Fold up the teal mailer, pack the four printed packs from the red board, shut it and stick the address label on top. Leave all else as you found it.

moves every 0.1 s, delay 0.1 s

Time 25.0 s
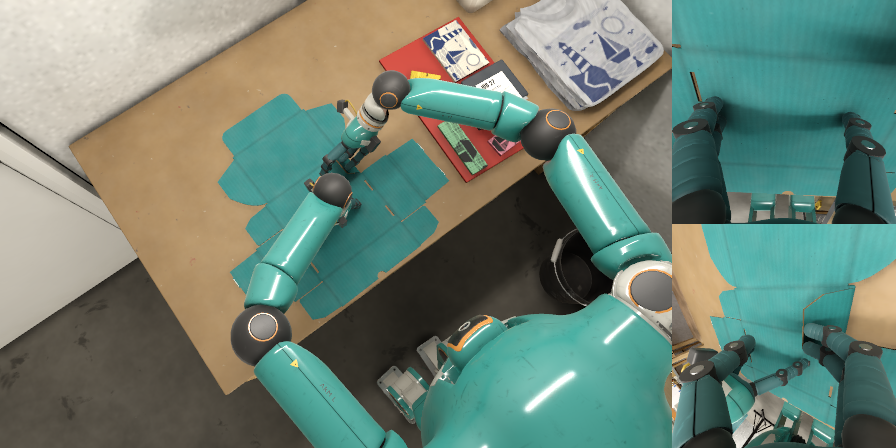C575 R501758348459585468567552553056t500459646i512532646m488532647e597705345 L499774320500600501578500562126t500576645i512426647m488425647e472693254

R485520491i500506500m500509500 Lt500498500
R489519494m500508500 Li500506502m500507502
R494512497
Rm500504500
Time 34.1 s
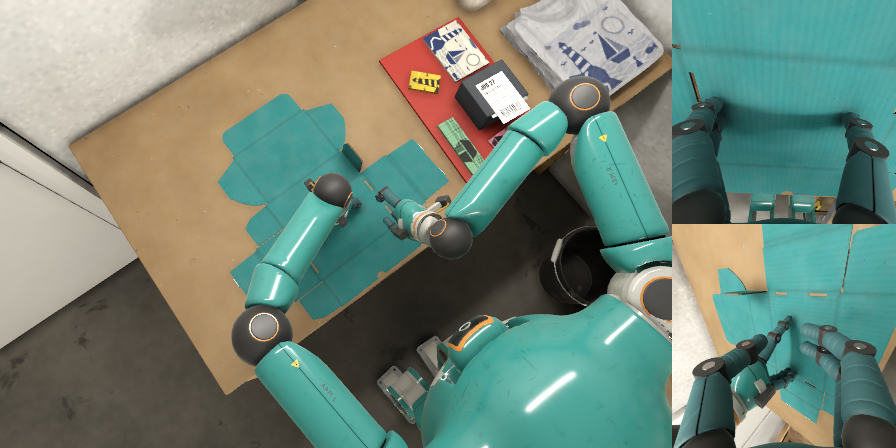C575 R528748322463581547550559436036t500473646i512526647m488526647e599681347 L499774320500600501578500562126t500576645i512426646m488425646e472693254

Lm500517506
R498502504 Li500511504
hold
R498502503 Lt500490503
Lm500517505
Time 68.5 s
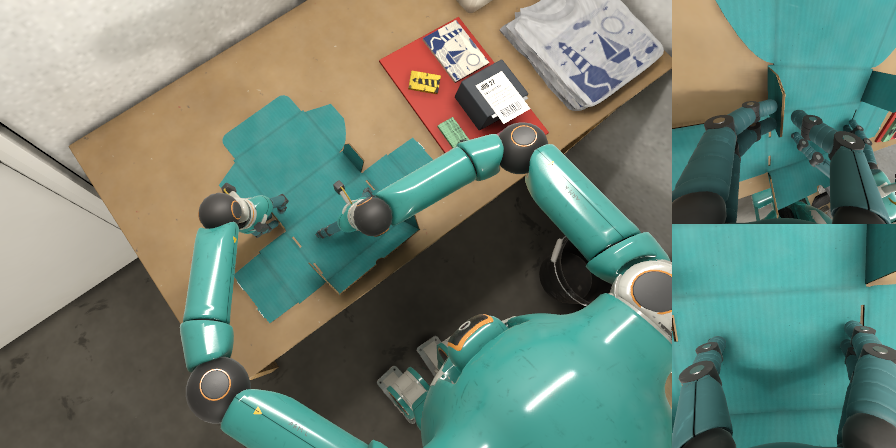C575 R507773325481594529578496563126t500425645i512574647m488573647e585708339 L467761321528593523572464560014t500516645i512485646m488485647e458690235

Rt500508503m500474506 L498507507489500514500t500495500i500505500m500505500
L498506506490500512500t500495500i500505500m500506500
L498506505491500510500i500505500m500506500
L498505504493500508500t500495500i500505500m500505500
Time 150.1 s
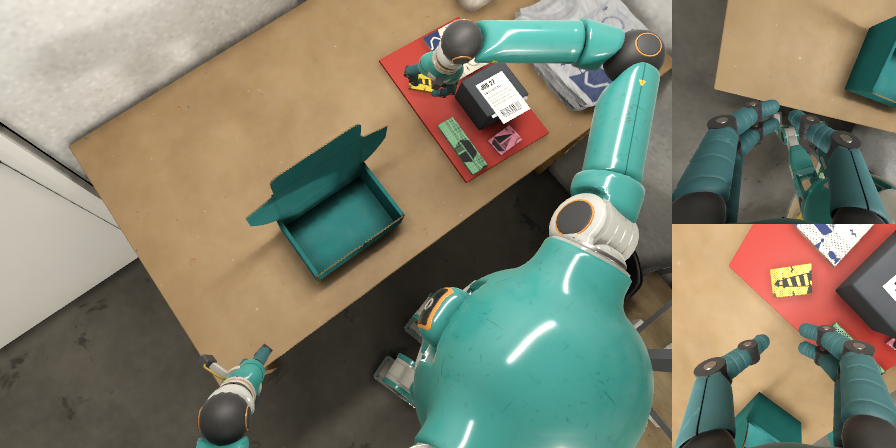C575 R549745393493597521597512479032t500475645i512524646m488524646e630687372 L462741242500595531561475575010t500514645i512487647m488488647e472668152

hold
hold
hold
hold
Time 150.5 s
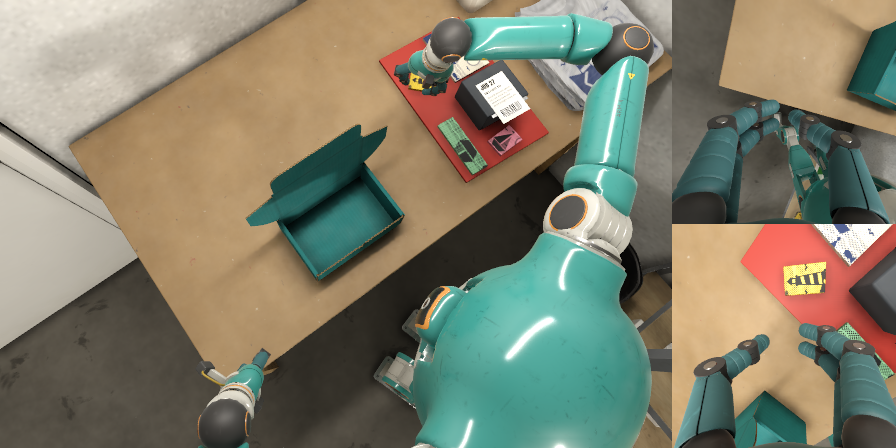C575 R546744393492597521597512481032t500475645i512524646m488524646e625687376 L462740240500595531560475576010t500514645i512487647m488488647e474668150

hold
hold
hold
R508501510499505500500t500493500i500507500m500507500
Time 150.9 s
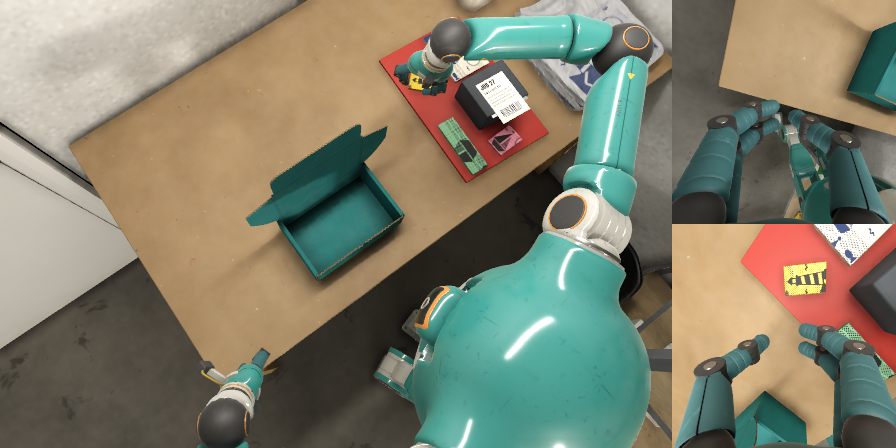C575 R546744393492597521597512481032t500475645i512524646m488524646e625687376 L462741240500595531560475576010t500514645i512487647m488488647e474668150

R516502521497511500500t500485500i500515500m500515500
R523502531495515500500t500477500i500523500m500523500
R528503538494519501500t500474500i500526500m500527500
R534503545494523501500t500473500i500528500m500528500
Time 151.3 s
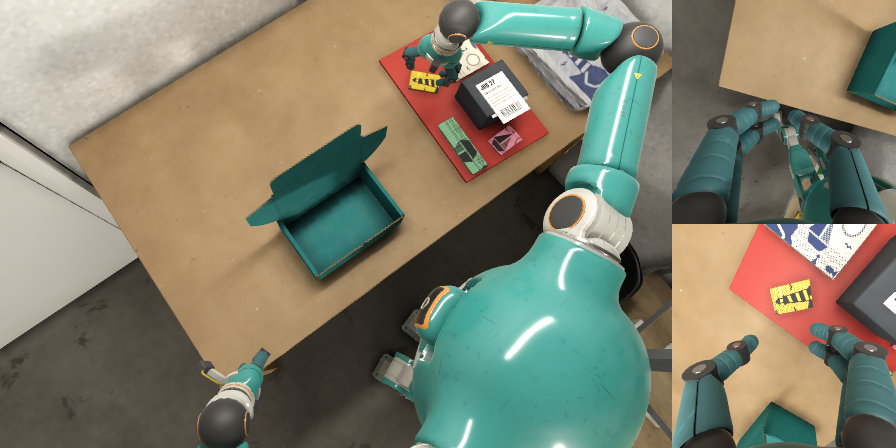C575 R553745404496599517592510463065t500458645i512540647m488540647e628685375 L462741241500595531560475576010t500514645i512487647m488488647e474668150

R538503549493525500500t500471500i500527500m500528500
R538504549493524500500t500474497i500525497m500525497
R536505547493523500500t500473490i500528489m500527489
R531503541495520500500t500484491m500520489
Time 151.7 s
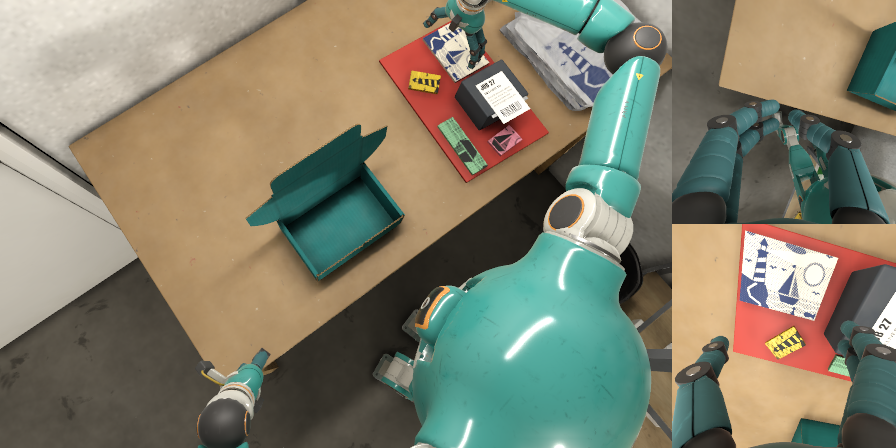C575 R569747424499600506573505432126t500425645i512573646m488573646e629684374 L462741240500595531560475576010t500514645i512487647m488488647e474668150

R526503533496517500500t500488492m500513492
R519508523497512499500
R512514515498508499500
R506519508
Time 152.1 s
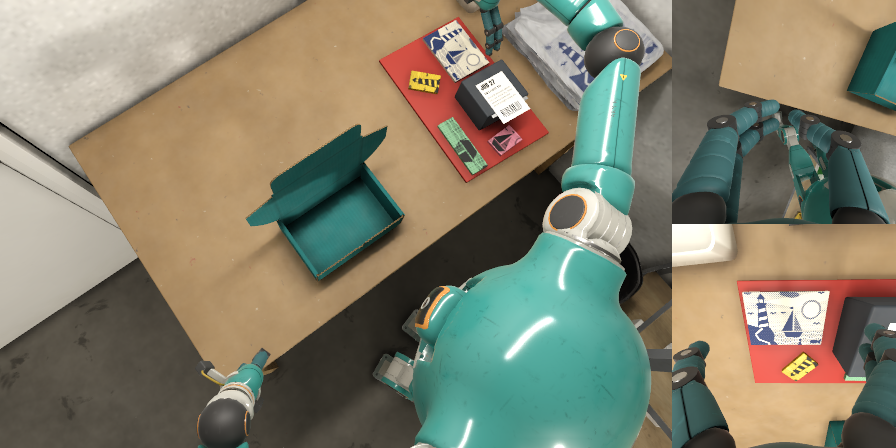C575 R579750437500600499556499417126t500410636i512589636m488589637e623690376 L462741240500595531560475576010t500514645i512487647m488488647e474668150

R502520503
R500514501
hold
hold
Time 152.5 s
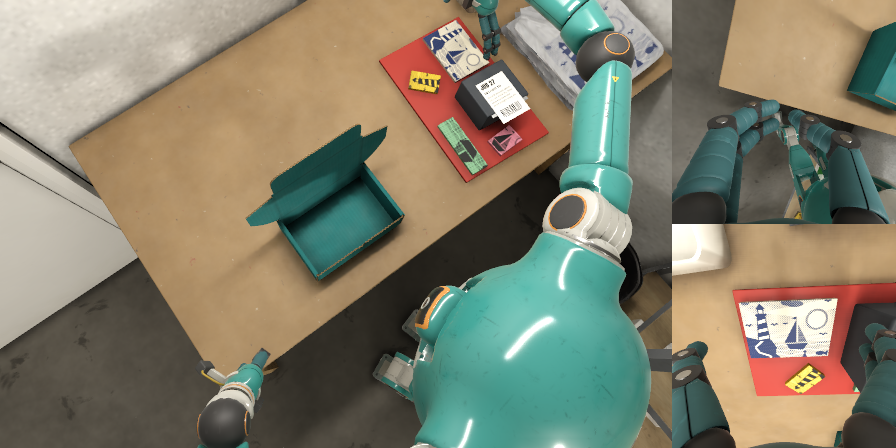C575 R580756439500600499554499416126t500409635i512590636m488589637e621694377 L462741240500595531560475576010t500514645i512487647m488488647e474668150

R500500500500501500500
hold
hold
R495509494
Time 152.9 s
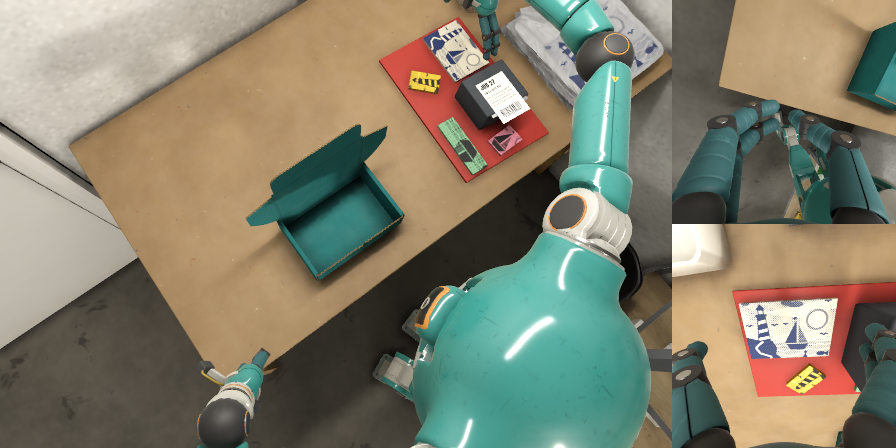C575 R580756439500600499553499415126t500409635i512590636m488589637e621694377 L462741240500595531560475576010t500514645i512487647m488488647e474668150

R491518489
R491523489
R493523493500501501500
R496523496
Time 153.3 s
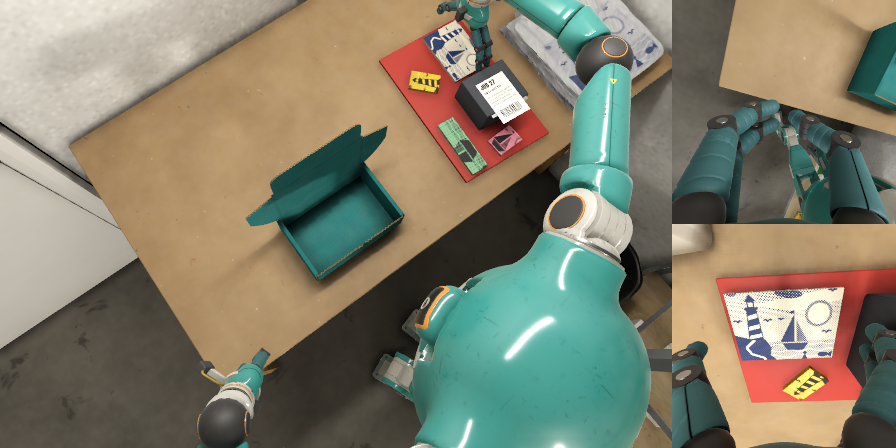C575 R577764435500600499553499415126t500409635i512590636m488589637e622696376 L462741240500595531560475576010t500514645i512487647m488488647e474668150

R499523498
R500522500
R501518501
R500511500
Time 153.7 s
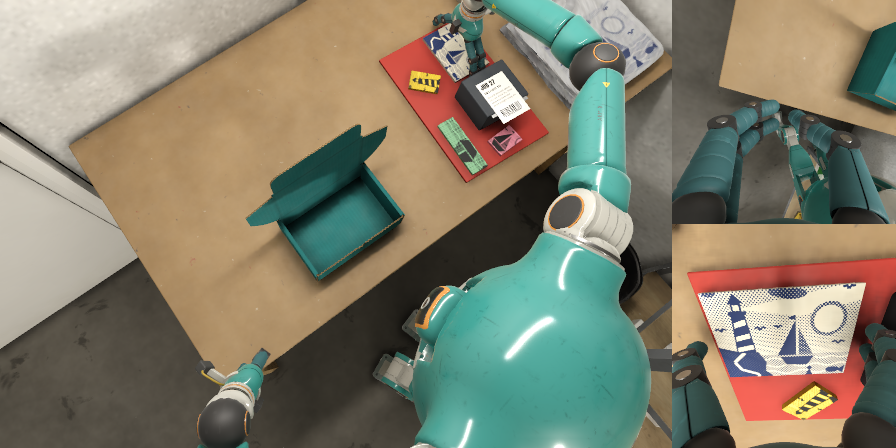C575 R576774434500600499552500415126t500409635i512590636m488589637e622701376 L462741240500595531560475576010t500514645i512487647m488488647e474668150

hold
hold
hold
R500497500t500503503i500497503m500496503
R500493500500500500500t500504503i500496503m500495503
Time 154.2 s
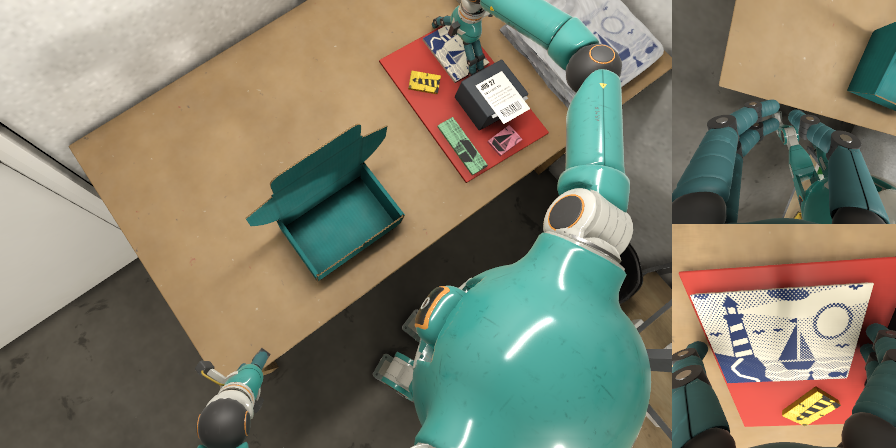C575 R576775434500600499553499415126t500409635i512590636m488590636e621702376 L462741240500595531560475576010t500514645i512487647m488488647e474668150

R500493500t500505504i500496504m500495504
Rt500506504i500495504m500496503
Rt500506504i500495504m500496503
Rt500506503i500493504m500495503
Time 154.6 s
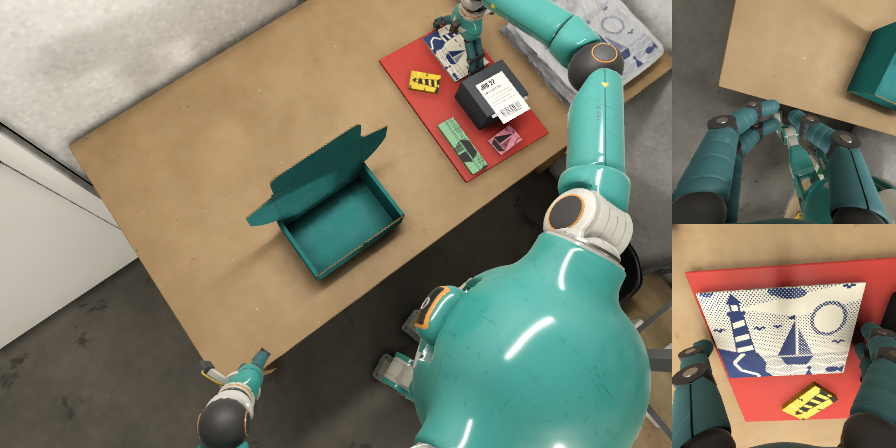C575 R576773434500600499553499415126t500414639i512586639m488585640e621701376 L462741240500595531560475576010t500514645i512487647m488488647e474668150

R500501501t500505503i500492504m500495503
R500502500i500493504m500495503
R500502500t500499499i500498501m500501500
Rt500502501i500496502m500498501
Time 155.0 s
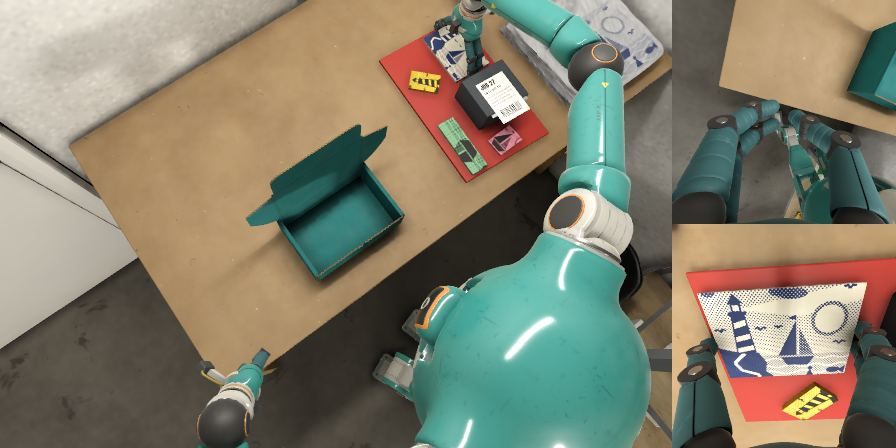C575 R577773434500600499552499415126t500418641i512581643m488582642e621701376 L462741240500595531560475576010t500514645i512487647m488488647e474668150

Rt500504502i500495502m500497501
Rt500506503i500494503m500495502
Rt500507503i500493503m500495502
R500503500501500500500t500511504i500490504m500492503
R500505500i500489504
R500505500t500511505m500492504
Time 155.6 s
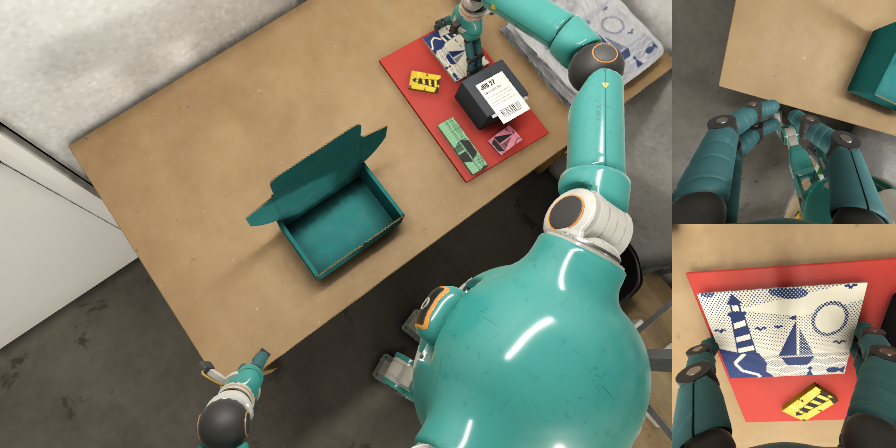C575 R576773434500600499552499415126t500419642i512581643m488581642e621701376 L462741240500595531560475576010t500514645i512487647m488488647e474668150

Rm500491504
R500503500i500489505
R500501500
R500498500
R500496500
